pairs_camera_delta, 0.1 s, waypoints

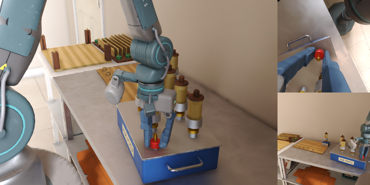R 31 127 815, 1 91 42, -93 -15 34, 26. Base. Camera 572, -1 -90 -43

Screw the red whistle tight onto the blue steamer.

position x=+2 y=-1 z=+2 rotation rx=+0.8 ry=+9.6 rz=+4.3 grip=+15 | base forward=+0 left=-1 turn_left=+0.0
